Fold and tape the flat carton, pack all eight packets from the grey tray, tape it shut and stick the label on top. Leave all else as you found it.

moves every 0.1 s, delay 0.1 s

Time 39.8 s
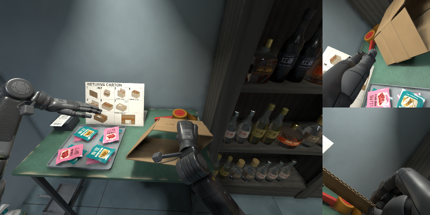C535 R519604361504575566502434575000t516539623i521552625m503552624r488550620l472551609e569629271 L410600362504600503418505442030t556396574i527356596m504347602r482355597l460378585e392590283 E498534

R486469514485497502500e497462558
R487472514486498501500e495461551
R488475514487498501500e493462543
R492485515488498501500e496467532
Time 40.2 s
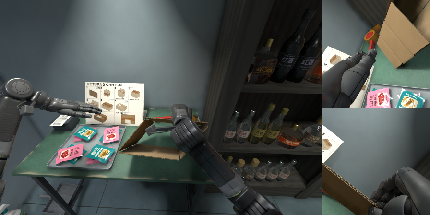C535 R514595366501586552501448586000t516540623i521553625m503552624r488550620l472551609e568617288 L410600362504600503418505442030t556396574i527356596m504347602r482355597l460378585e392590283 E498534

R497496516489499501500e501474522
R501504518490500501500t503535480i498477488m502490495r500497499e501481515
R501507520490500501500e500482513
R501507523490500500500e499479515
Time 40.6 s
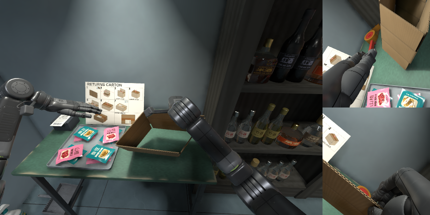C535 R512594374500593536500464593000t516540623i521553625m505552624r488550620l472551609e567604300 L410600362504600503418505442030t556396574i527356596m504347602r482355597l460378585e392590283 E498534

R500507527489500500500e495478515
R500508530488500500500
R499509530489499501500 L501499500
R499511527491499501500
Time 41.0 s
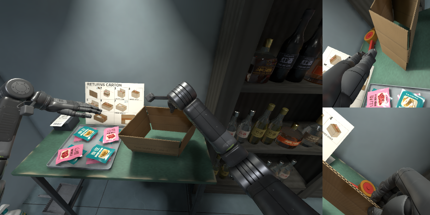C535 R512595384500597524500476597000t516540623i521553625m505552624r488549620l472551609e565596305 L410600362504600503418505442030t556396574i527356596m504347602r482355597l460378585e392590283 E498534

R500512525492500500500
R500512523494500500500
R499513521496500500500
R499514520496500500500
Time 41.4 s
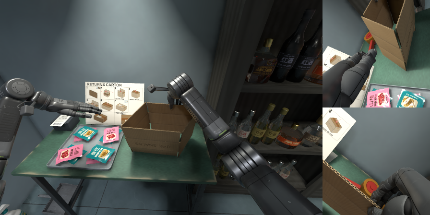C535 R512598394500599515500485599000t516540623i521553625m505552624r488550620l472551609e560589309 L410600362504600503418505442030t556396574i527356596m504347602r482355597l460378585e392590283 E498534

R500512521497500500500
R501505522498500500500t502533481i498476487r501495498
R502505520498500500500t501526487i498481491m499492495r501496498
R502503512t500509497i499493498m500497499r500499499
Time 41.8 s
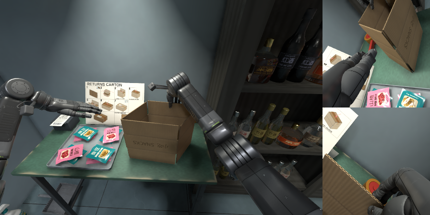C535 R512603403500600509500491600000t516541622i521554625m505552625r488550621l472551609e554583311 L410600362504600503418505442030t556396574i527356596m504347602r482355597l460378585e392590283 E498534

Rt500499500i500501500m500501500r500501500l500501500
Rt500499500i500501500m501501500r500501500l500502500
R501499499500500500500t500499499i500502499m501502499r500502500l500503500
R501499499t500498500i500502500m501502500r500503500l500503500
